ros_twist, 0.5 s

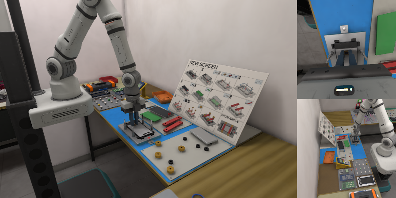R 293 -320 853, 0 0 -100, 100 0 0, 13. Base. Camera -90 -1068 1305, 49 79 -37, 84 -54 -3

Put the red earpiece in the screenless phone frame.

twist: {linear: {x: 0.002, y: 0.004, z: 0.020}, angular: {x: 0.00, y: 0.00, z: 0.00}}
gripper: {position: 0.028}
cmd_vel: {linear: {x: 0.000, y: 0.000}, angular: {z: 0.000}}
